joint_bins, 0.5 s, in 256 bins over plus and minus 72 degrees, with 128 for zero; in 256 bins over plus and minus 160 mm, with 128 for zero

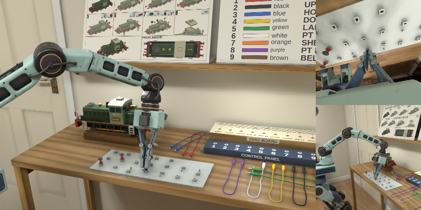R joints 53 55 11 62 -24 80 -38, 364 -473 844, -36 0 -93, 1 -100 0, 3. Torso joints 274. Base. Camera -535 -928 1376, 87 38 -31, 39 -92 -5

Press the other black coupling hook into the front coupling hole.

128 127 128 128 128 129 128 0 128 128 128 128
